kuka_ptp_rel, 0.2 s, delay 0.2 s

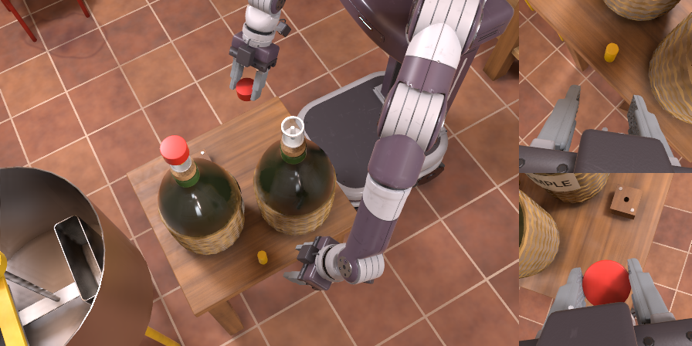R joints -30 23 41 107 0 -20 0, 418 14 214, 43 24 -87, 49 -87 0, 48. L joints 41 61 29 56 48 46 -131, 495 410 130, 34 -42 -84, -79 -62 -1, 54. Torso joints 660. Base. Camera 623 669 1219, -13 -40 -91, -89 44 -7

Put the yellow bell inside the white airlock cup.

R: PTP_REL {A1 -0.07, A2 -0.04, A3 0.01, A4 0.05, A5 0.15, A6 -0.03, A7 -0.09}
R: GRIP(35.7)
L: PTP_REL {A1 -3.00, A2 4.61, A3 -1.71, A4 -3.50, A5 -0.26, A6 -0.20, A7 1.63}
